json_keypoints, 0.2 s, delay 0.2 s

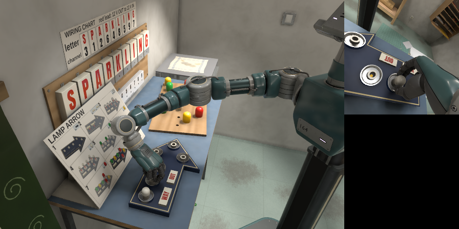R 609 -194 58, 1 0 -100, -60 80 -1, 23, tips 14 28 124, 24 66 125, 7 65 125, -10 40 66, -22 39 60. Base. Camera 840 417 758, -37 -75 -55, -90 43 3
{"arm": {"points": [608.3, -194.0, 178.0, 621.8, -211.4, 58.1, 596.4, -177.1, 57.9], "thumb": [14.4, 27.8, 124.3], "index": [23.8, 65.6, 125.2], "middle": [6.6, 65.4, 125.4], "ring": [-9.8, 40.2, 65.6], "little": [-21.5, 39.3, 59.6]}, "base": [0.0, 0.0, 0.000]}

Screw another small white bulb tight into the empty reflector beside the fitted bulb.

{"arm": {"points": [606.3, -195.7, 177.5, 604.2, -207.4, 57.5, 610.2, -183.9, 57.5], "thumb": [19.0, 57.6, 112.8], "index": [22.1, 52.2, 120.8], "middle": [5.7, 52.1, 119.2], "ring": [-9.8, 40.2, 62.6], "little": [-20.6, 39.3, 56.4]}}
